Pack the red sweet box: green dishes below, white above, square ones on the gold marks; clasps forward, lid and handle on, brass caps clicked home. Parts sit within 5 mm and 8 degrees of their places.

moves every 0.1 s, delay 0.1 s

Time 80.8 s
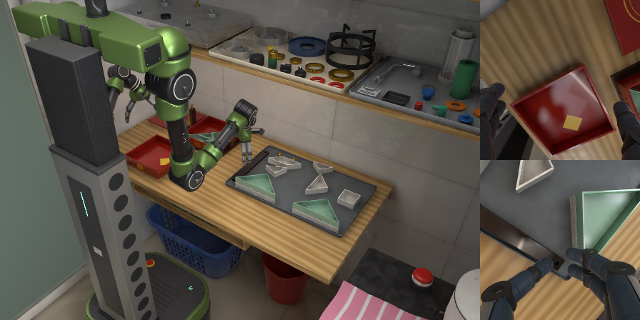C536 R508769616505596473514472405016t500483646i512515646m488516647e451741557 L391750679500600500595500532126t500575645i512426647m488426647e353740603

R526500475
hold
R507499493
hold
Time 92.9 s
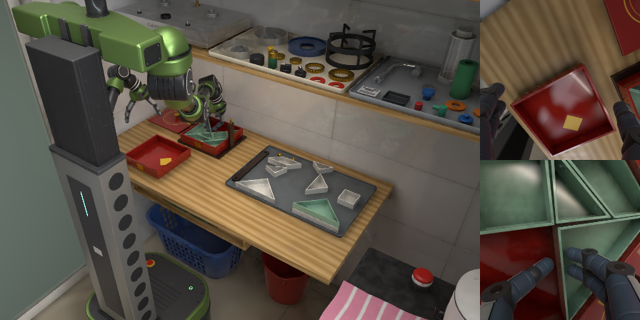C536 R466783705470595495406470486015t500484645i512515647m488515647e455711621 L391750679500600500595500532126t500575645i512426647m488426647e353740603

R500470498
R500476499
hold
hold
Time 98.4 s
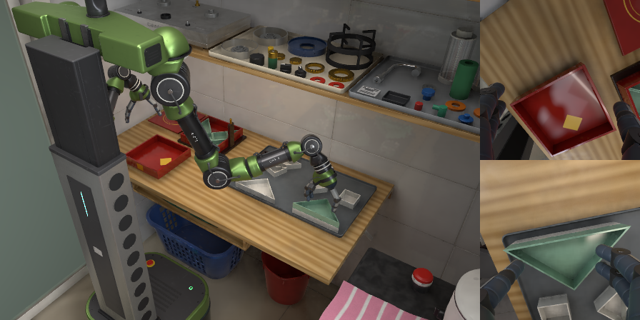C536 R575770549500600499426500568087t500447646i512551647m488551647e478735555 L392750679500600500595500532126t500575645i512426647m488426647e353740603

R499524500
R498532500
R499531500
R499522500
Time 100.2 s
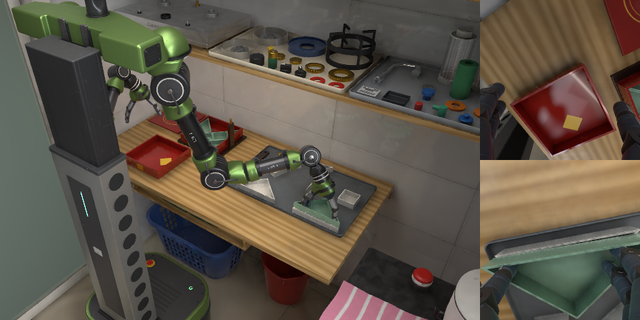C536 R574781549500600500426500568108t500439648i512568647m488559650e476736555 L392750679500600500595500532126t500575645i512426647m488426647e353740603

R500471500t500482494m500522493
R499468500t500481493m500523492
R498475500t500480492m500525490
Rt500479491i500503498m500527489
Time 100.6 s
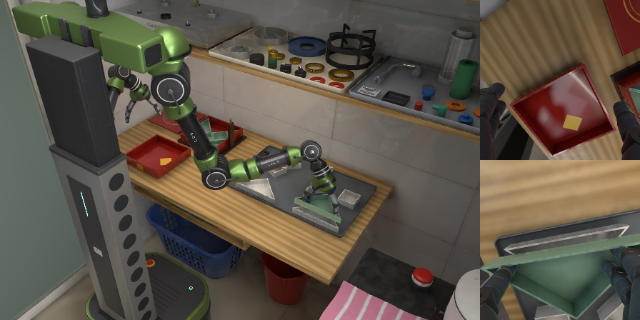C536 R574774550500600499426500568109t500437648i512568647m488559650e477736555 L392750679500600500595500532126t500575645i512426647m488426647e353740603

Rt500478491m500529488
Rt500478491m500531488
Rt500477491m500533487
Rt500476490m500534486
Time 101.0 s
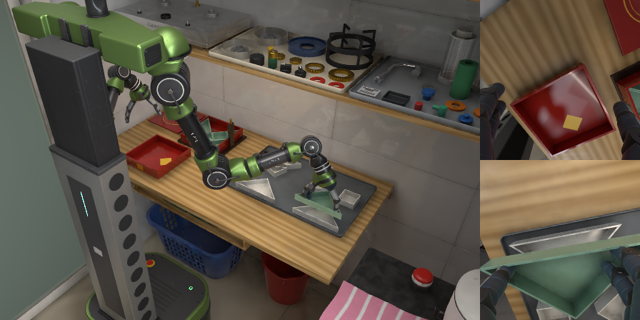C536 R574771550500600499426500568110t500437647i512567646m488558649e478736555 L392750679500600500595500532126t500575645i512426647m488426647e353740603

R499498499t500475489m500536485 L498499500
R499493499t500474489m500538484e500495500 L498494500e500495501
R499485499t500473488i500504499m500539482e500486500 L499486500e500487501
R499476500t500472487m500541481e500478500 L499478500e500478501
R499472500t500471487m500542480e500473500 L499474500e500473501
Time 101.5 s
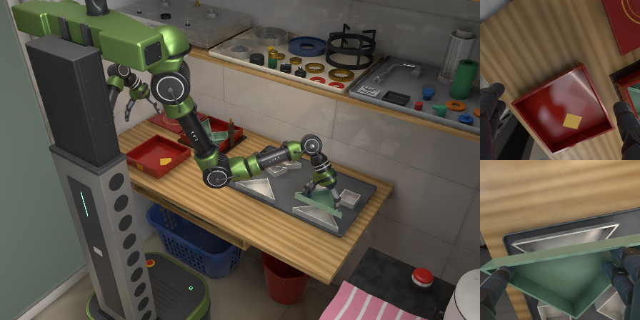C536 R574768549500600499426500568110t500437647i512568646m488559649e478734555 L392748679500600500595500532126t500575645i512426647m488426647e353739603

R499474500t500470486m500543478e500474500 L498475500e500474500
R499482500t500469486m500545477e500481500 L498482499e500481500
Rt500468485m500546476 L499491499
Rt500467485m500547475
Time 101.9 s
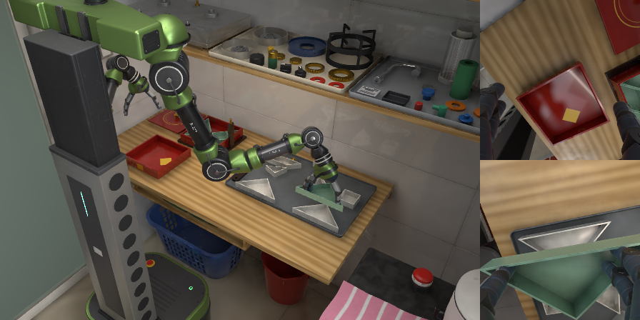C536 R574761550500600499426500568110t500436647i512568646m488559649e478726555 L391741679500600500595500532126t500575645i512426647m488426647e353731603

Rt500466484m500549474 L499499500
Rt500465483
Ri500504499
Rt500464482
R498498499
R489499502501503499500m500549473
R475500506501507499500t500465482
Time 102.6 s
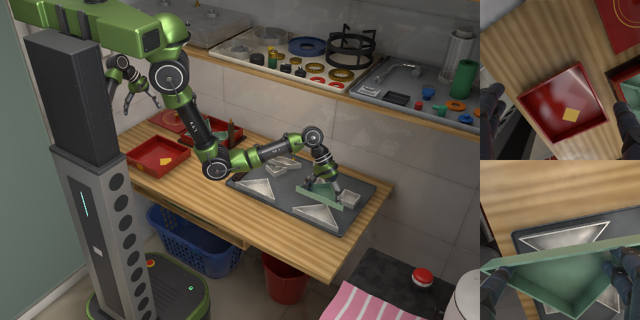C536 R575761550500600499426500568111t500435647i512567647m488558649e478726555 L392740679500600500595500532126t500575645i512426647m488426647e353730603

R456502512501512499500
R439503517500517500500
R426505521500522500500i500506498
R419506524500526500500
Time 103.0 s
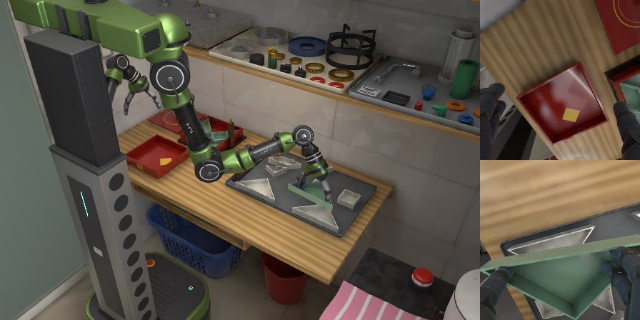C536 R564762553501600500434500575111t500435647i512567647m488558649e469728555 L392740679500600500595500532126t500575645i512426647m488426647e353730603

R416507526501529500500
R415508527501530499500
R420509535505530493500
R428510547510528485500
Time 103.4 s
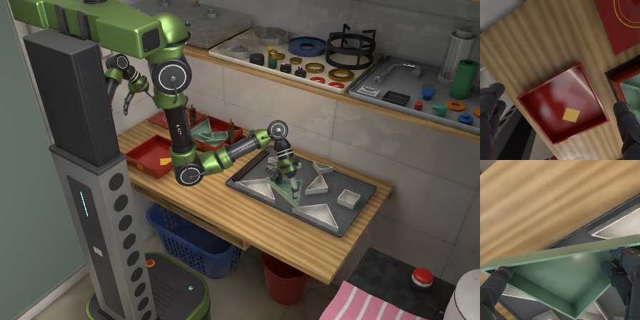C536 R539764562502600500459500591111t500435647i512567647m488558649e451731553 L391740679500600500595500532126t500575645i512426647m488426647e353730603

R438510558517527481500i500507498
R446510566524525481500
R449509569530526487500
R448509569535527493500
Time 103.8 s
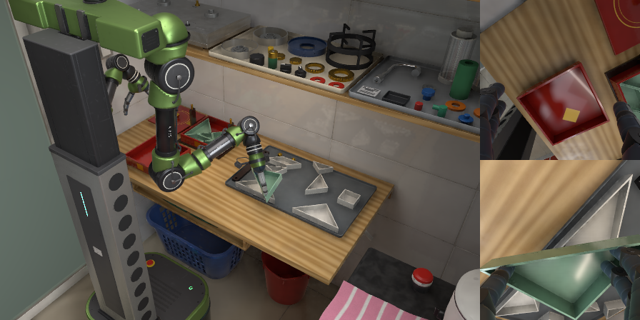C536 R519767580522597511487492599111t500435647i512567647m488558649e434730544 L391740679500600500595500532126t500575645i512426647m488426647e353730603

R443508565536530502500i500507497
R437507560535533510500
R432505556532536518500
R429504554528538525500
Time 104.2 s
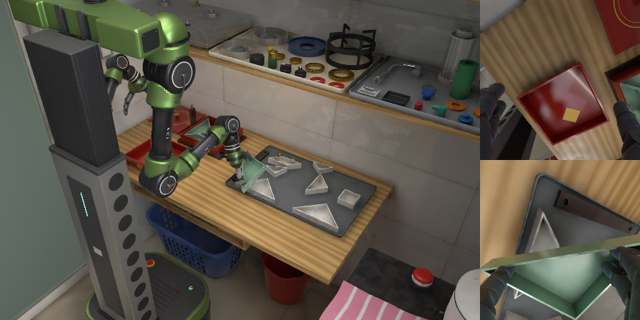C536 R503770602535587536516457589111t500435647i512567647m488558649e430728534 L391740679500600500595500532126t500575645i512426647m488426647e353730603

R433502555522540530500
R441499560516541533500i500508497
R448496563509541535500
R451494563502540537500
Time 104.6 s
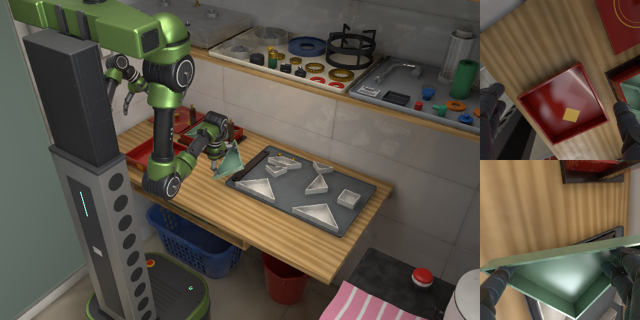C536 R483771620531584545561447558111t500435647i512567647m488558649e435728531 L391740679500600500595500532126t500575645i512426647m488426647e353730603

R451492562493539537500
R451491561484538535500
R453490564477538529500i500508497
R457489569471537522500
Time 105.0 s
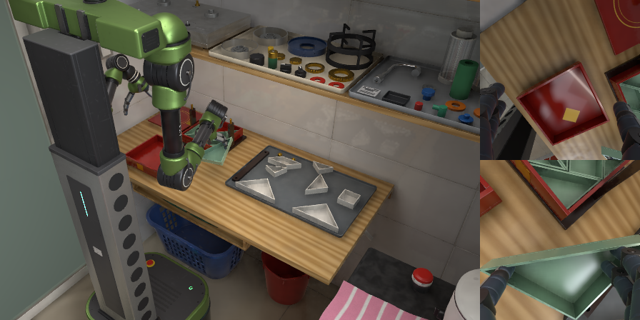C536 R468770640514593533595477523111t500435647i512567647m488558649e445731548 L391740679500600500595500532126t500575645i512426647m488426647e353730603

R464489576475536515500
R472489583482534509500
R488493584491533505500
R506498584497532503500
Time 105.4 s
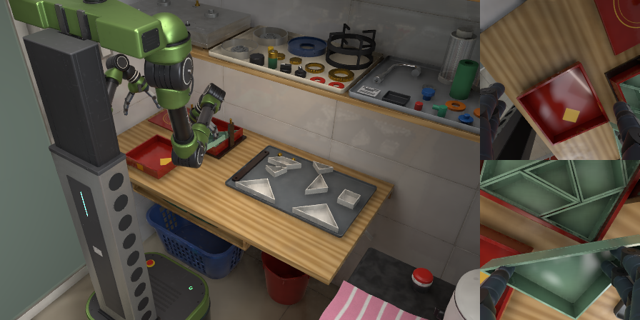C536 R457768662502600503599498486111t500435647i512568647m488558649e453728576 L391740679500600500595500532126t500575645i512426647m488426647e353730603

R524503580500531501500i500509497
R536507577501529501500
R541508570501526500500
R541508563502523500500
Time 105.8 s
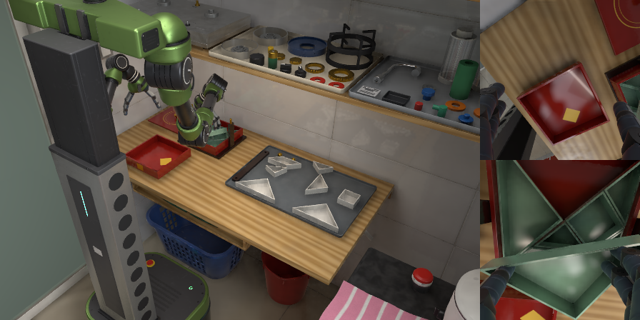C536 R462768688500600498589499454111t500435647i512568647m488559649e457719597 L391740679500600500595500532126t500575645i512426647m488426647e353730603

R535506552502518499500
R528504541502514499500
R519502528
hold
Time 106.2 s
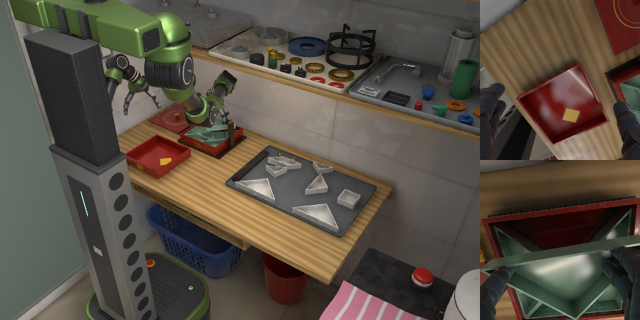C536 R473771706499600499577500436111t500435647i512568647m488559649e464708612 L391740679500600500595500532126t500575645i512426647m488426647e353730603

R505499506501502500500
hold
hold
hold
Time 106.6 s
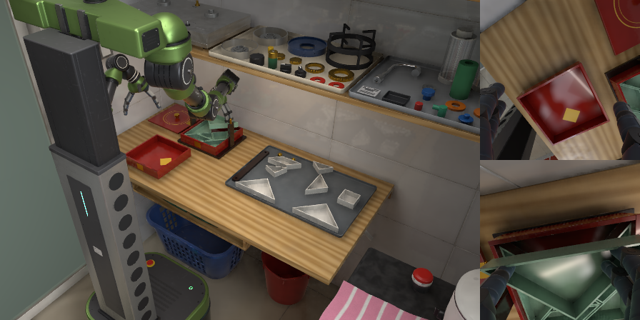C536 R476772709500600500575500433111t500435647i512568647m488559649e465704616 L391740679500600500595500532126t500575645i512426647m488426647e353730603

hold
hold
hold
R501498498
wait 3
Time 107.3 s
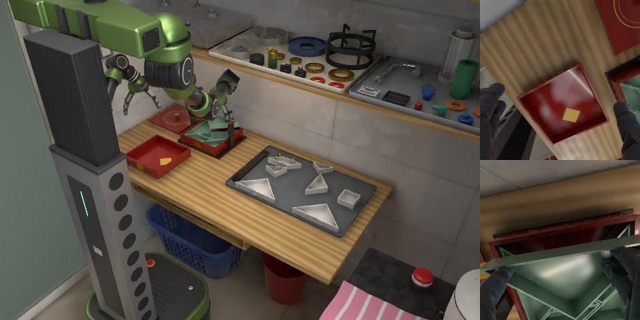C536 R477772709500600500574500433111t500435647i512568647m488559649e465704615 L391740679500600500595500532126t500575645i512426647m488426647e353730603

hold
R500498499 L500501499
Re500505501 L500505499e500506502
Re500512500 L500511498e500512502
Ri500510496e500519499 L500516498e501518502
Re500521499 L500519498e501521502
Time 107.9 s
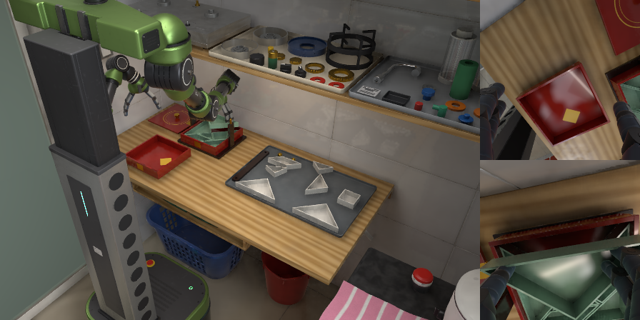C536 R477772709500600500574500433111t500435647i512568647m488559649e465706615 L391742679500600500595500532126t500575645i512426647m488426647e353731603

Re500521500 L500519499e501522503
R500499498e500519500 L500518499e501520502
R500500498e500514501 L500514499e501515502
hold
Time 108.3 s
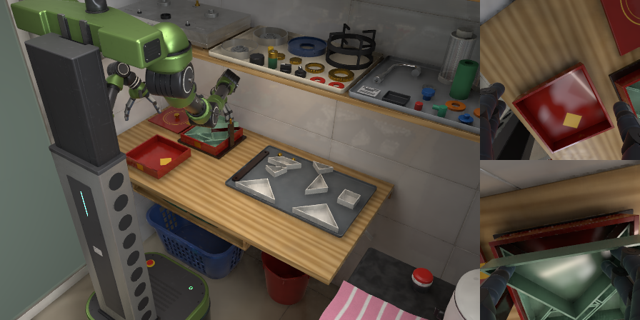C536 R477772709500600500574500433111t500435647i512568647m488559649e465713615 L391748679500600500595500532126t500575645i512426647m488426647e353738603

R500499499
hold
hold
hold
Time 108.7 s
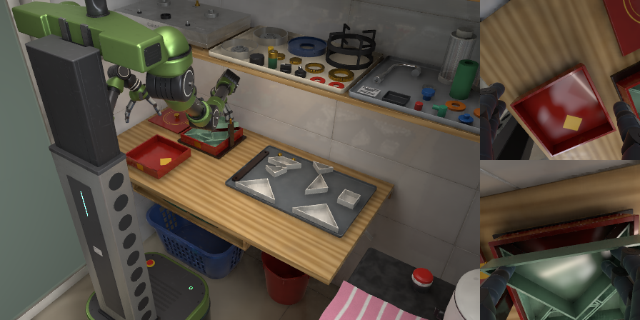C536 R477772709500600500574500433111t500435647i512568647m488559649e465715615 L391750679500600500595500532126t500575645i512426647m488426647e353740603

R502503502501500499500
R505507504501499499500
R505511504
R503512503
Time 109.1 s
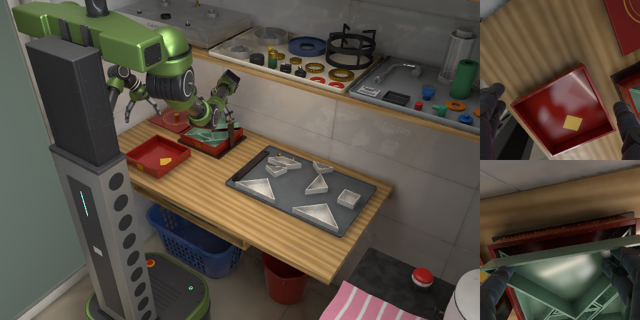C536 R477773710500600500575500433111t500435647i512568647m488559649e465714615 L391750679500600500595500532126t500575645i512426647m488426647e353740603

R502510502
R502508502
R502506502
R502506501
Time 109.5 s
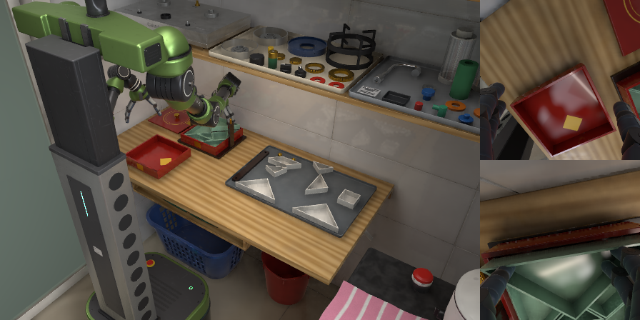C536 R478776711501600500575500434111t500435647i512568647m488559649e466712617 L391750679500600500595500532126t500575645i512426647m488426647e353740603

R501510500
R501514499
R500516499
R500514498
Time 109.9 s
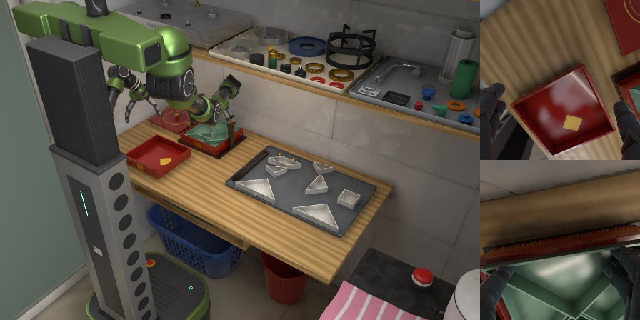C536 R479780712501600500575500434111t500435647i512568647m488559649e467711618 L391750679500600500595500532126t500575645i512426647m488426647e353740603

R500510498i500510497
hold
hold
hold
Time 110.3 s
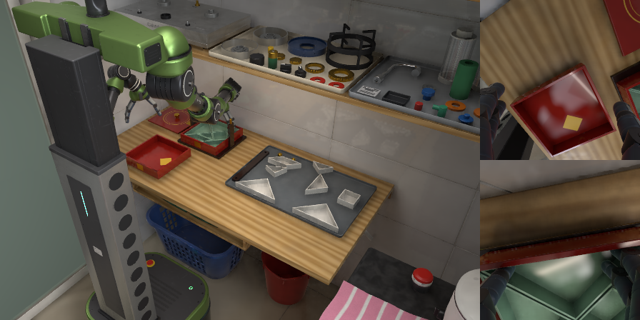C536 R479783712501600500575500434111t500435647i512568647m488559649e467710619 L391750679500600500595500532126t500575645i512426647m488426647e353740603

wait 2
Rt500483493i500502499m500525490
R499499499t500503498i500490500m500501497
Rt500507499i500489500m500496498
Rt500509499i500488500m500500498
Rt500504500i500488501m500497500
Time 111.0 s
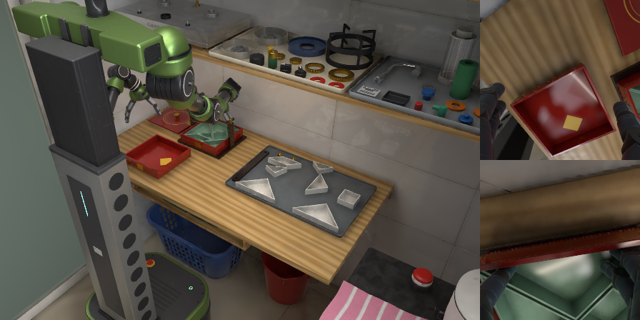C536 R479784712501600500575499434106t500438646i512565646m488556647e467710619 L391750679500600500595500532126t500575645i512426647m488426647e353740603

R500499499t500505500i500494500m500498500
Ri500494500
Rt500511501i500492501m500493501
Rt500521500i500484501m500484500
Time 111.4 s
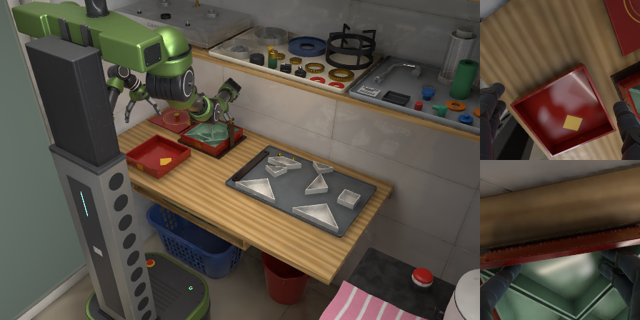C536 R479784712501600500575500434094t500444646i512557646m488554647e467710619 L391750679500600500595500532126t500575645i512426647m488426647e353740603

Rt500524498i500481500m500481499
Rt500493499i500501500m500505499
R499499499
Ri500510499
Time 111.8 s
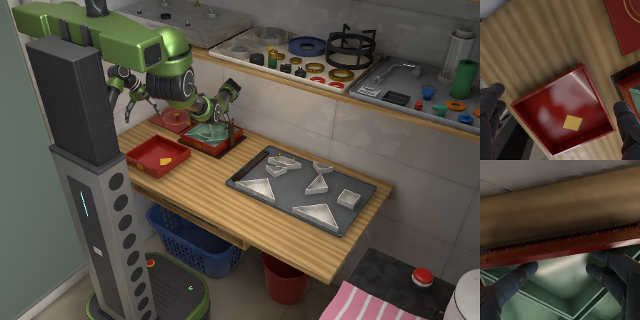C536 R478784712501600500575500433062t500464645i512545647m488539647e467711618 L391750679500600500595500532126t500575645i512426647m488426647e353740603

R499499499i500508499
Ri500506499
R500499499500500500500
hold
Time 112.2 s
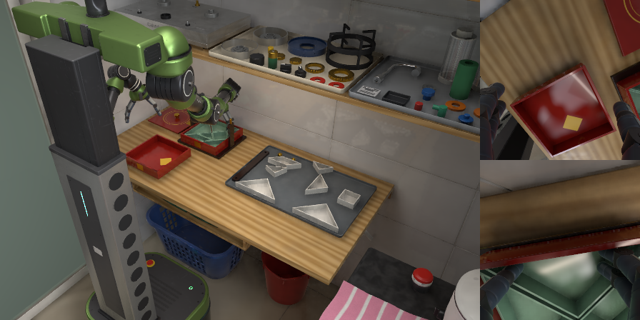C536 R478784712501600500575500434091t500446645i512555646m488553646e467711618 L391750679500600500595500532126t500575645i512426647m488426647e353740603

R500489498i500501500
R500474498
R500470498i500499500
R500477498
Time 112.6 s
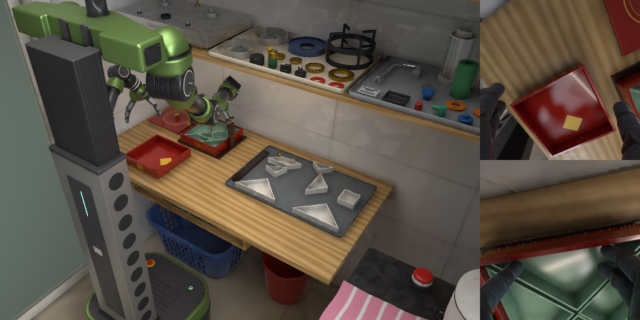C536 R478781712501600500575500434092t500446645i512556646m488553646e466711618 L391750679500600500595500532126t500575645i512426647m488426647e353740603

Ri500497500
hold
hold
hold
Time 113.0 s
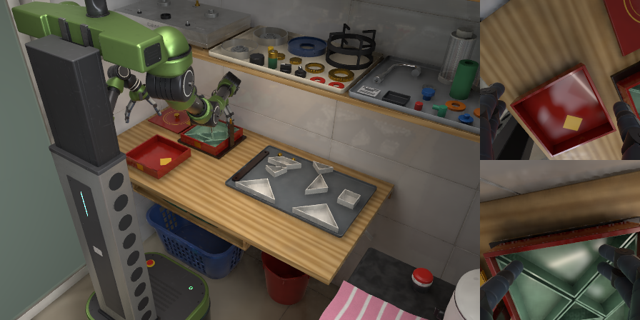C536 R478776712501600500575500434091t500446645i512554646m488553646e466712617 L391750679500600500595500532126t500575645i512426647m488426647e353740603

R494492490t500495500i500504500m500505500 L494498508500498500500
R486486478t500487500i500512500m500513500 L488497519500495500500
R473487460500499500500t500480500i500516501m500516501 L480496531500490500500
R462491445500498500500i500512501 L475497539500487500500
R452496434500497500500i500509500m500510500 L474498540500487500500
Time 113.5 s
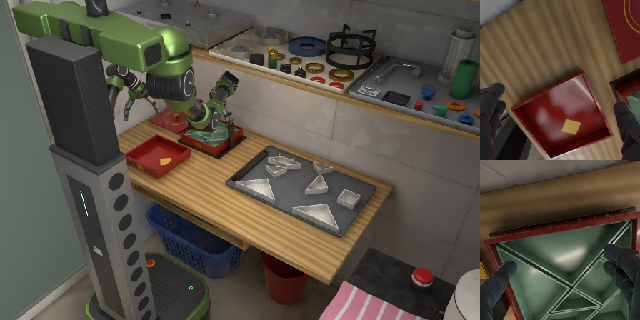C536 R475773707501600501575500434113t500434646i512564647m488564647e464718611 L389750684500600500593500536126t500575645i512426647m488426647e355740607

R446499429500497500500i500505500 L475500537500488500500
R440501429499497501500 L480501530501491501500
R436502431499497501500 L485502523501494501500
R431503436499496501500 L491501514
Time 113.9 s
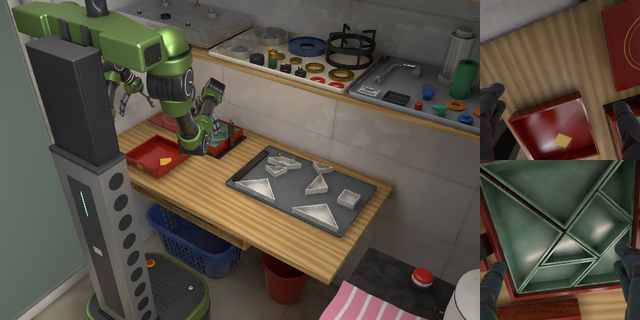C536 R458772687501600501577500436127t500425645i512574647m488574647e454732591 L381750696501600499588500548126t500575645i512426647m488426647e357741616

R427504441
R424504447499497501500
R423504453
R428504459
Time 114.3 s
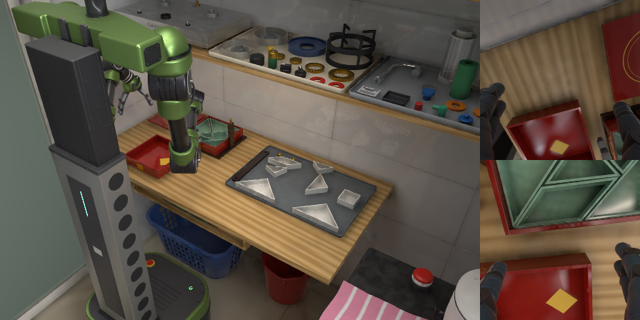C536 R435773669501600501579500439127t500425645i512574647m488574647e447739574 L379750700500600500586500550126t500575645i512426647m488426647e357741619

R435504464
R446503470
R458502476
R473501484
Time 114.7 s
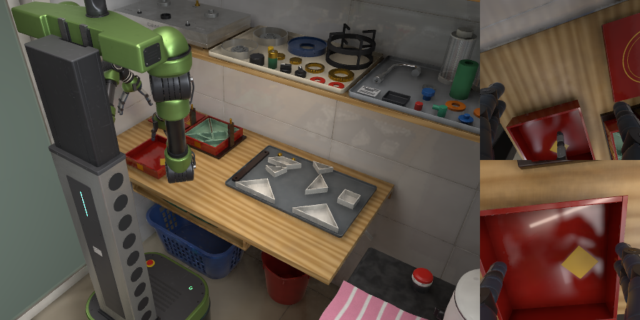C536 R414775657500600500580500439127t500425645i512574647m488574647e444740565 L379750700500600500586500550126t500575645i512426647m488426647e357741619

hold
hold
hold
hold
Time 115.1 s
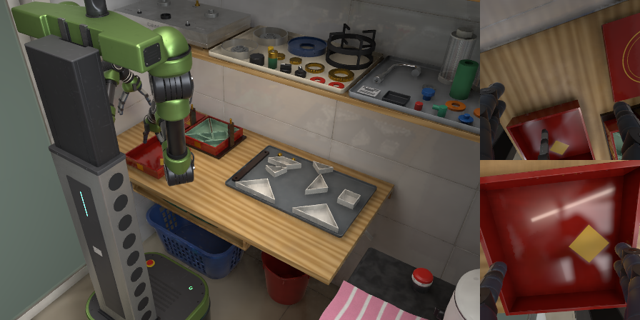C536 R407775654500600500580500439127t500425645i512574647m488574647e444740563 L379750700500600500586500550126t500575645i512426647m488426647e357741619

hold
hold
hold
L501499498
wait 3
R500512499
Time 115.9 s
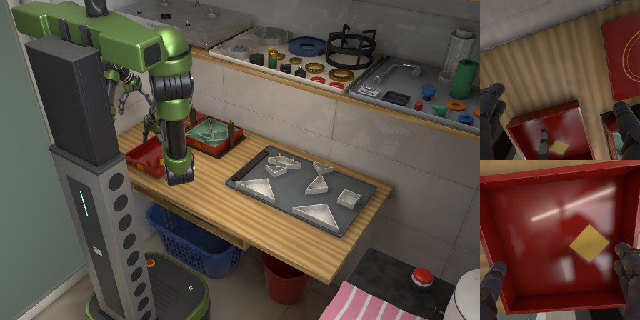C536 R407775654500600500580500440127t500425645i512574647m488574647e444740563 L379750700500600500586500550126t500575645i512426647m488426647e357741619

R500524499
R500532499
R500532499
R500523498
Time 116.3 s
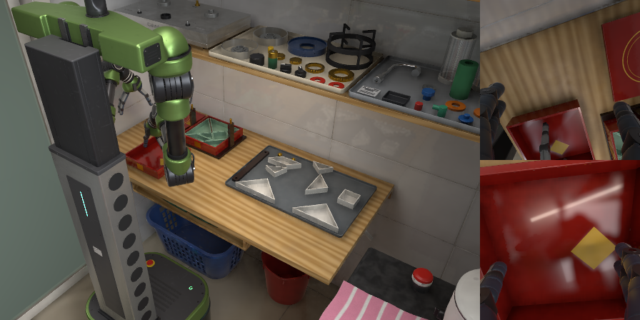C536 R407782654500600500580500440127t500425645i512574647m488574647e444740562 L379750700500600500586500550126t500575645i512426647m488426647e357741619

hold
hold
hold
hold
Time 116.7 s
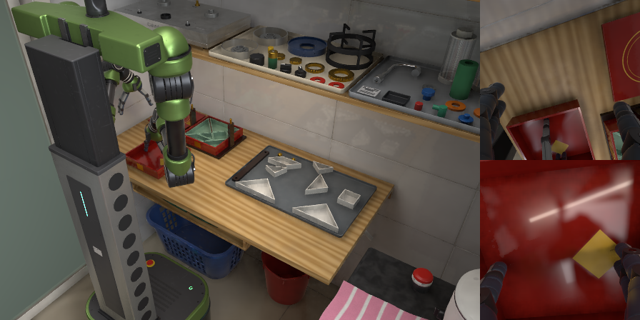C536 R407786654500600500580500440127t500425645i512574647m488574647e444741561 L379750700500600500586500550126t500575645i512426647m488426647e357741619

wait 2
Rt500493497i500508496m500507496
Rt500482490i500518490m500518490
Rt500476485i500518490m500518490
Rt500479486i500518489m500518489
Rt500485488i500515489m500515489
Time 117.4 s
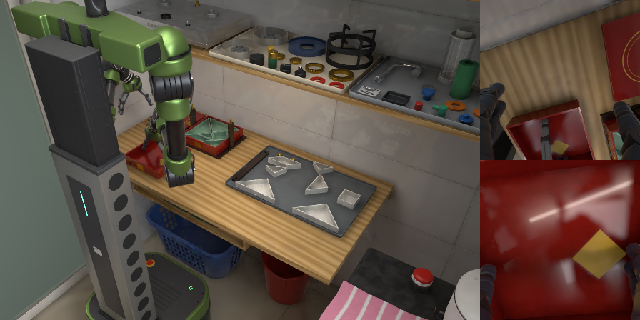C536 R407786654500600500580500440127t500410638i512587640m488587640e444741561 L379750700500600500586500550126t500575645i512426647m488426647e357741619

Rt500484486i500516487m500516487
Rt500483484
Ri500516487
Ri500515488m500515488
hold
Rm500514489
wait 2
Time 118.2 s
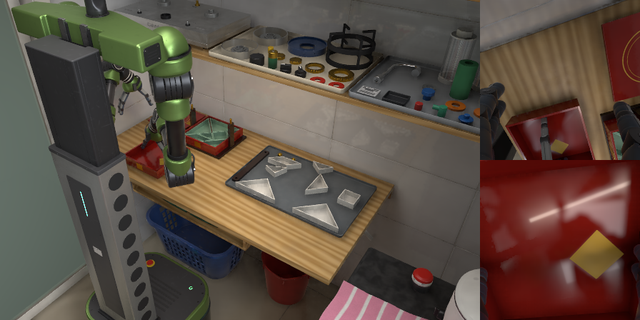C536 R407786654500600500580500440127t500407635i512590638m488590638e444741560 L379750700500600500586500550126t500575645i512426647m488426647e357741619

R500489500
R500480500
R500470500
R500466499
R500473498
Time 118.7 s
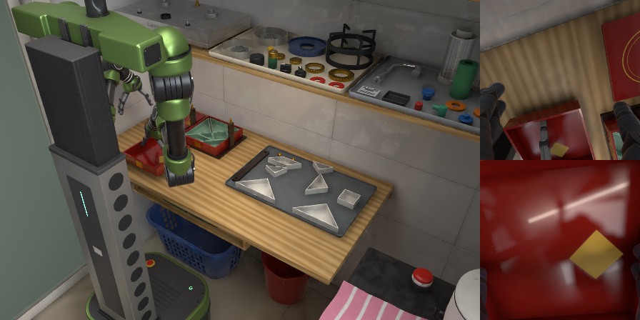C536 R407782654500600500580500439127t500406635i512589638m488589638e444741561 L379750700500600500586500550126t500575645i512426647m488426647e357741619

hold
hold
hold
hold
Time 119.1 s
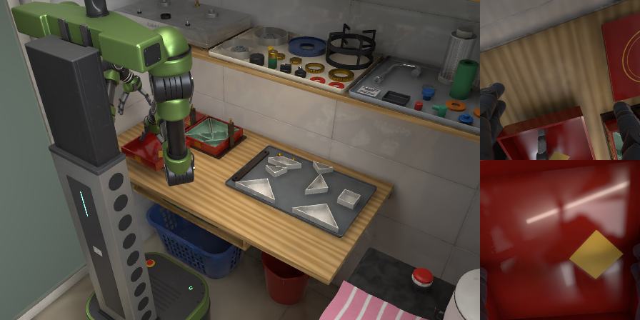C536 R407776654500600500580500439127t500406635i512589638m488589638e444740562 L379750700500600500586500550126t500575645i512426647m488426647e357741619

R507489505
R515479511
R525465520
R533455527
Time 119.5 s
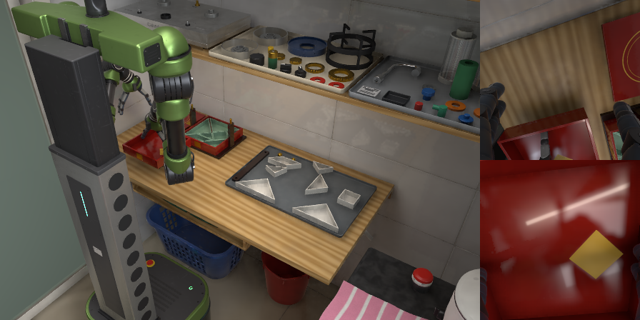C536 R409773656500600500580500440127t500406635i512589638m488589638e444740564 L379750700500600500586500550126t500575645i512426647m488426647e357741619

R539447532
R544443535
R549444537
R553448539
